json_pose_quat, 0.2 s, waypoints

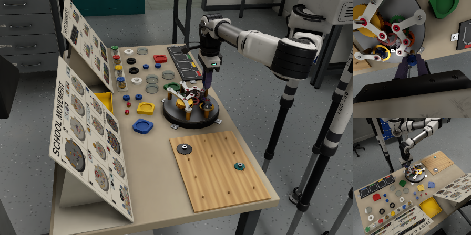R 545 -80 87, -1 0 -100, -2 -100 0, 22. Base. Camera 920 882 702, -21 -77 -61, -97 24 4
{"arm": {"position": [0.545, -0.080, 0.087], "rotation": [0.002, -1.000, 0.012, 0.006], "gripper": 0.022}, "base": [0.000, 0.000, 0.000]}

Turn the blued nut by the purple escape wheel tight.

{"arm": {"rotation": [-0.001, -0.959, 0.283, 0.003], "gripper": 0.000}, "base": [0.000, 0.000, 0.001]}
